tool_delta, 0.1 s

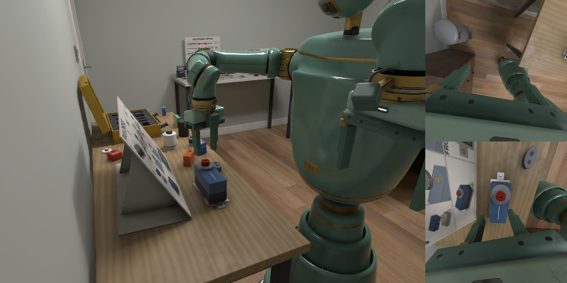R -25 321 723, 0 100 -1, 77 0 64, 50. L 235 201 339, 0 100 0, -39 0 92, 110. Base. Camera 476, -1 38 92, 100 1 0

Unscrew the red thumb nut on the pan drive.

R513504510500500517500 L500500500 B500500500
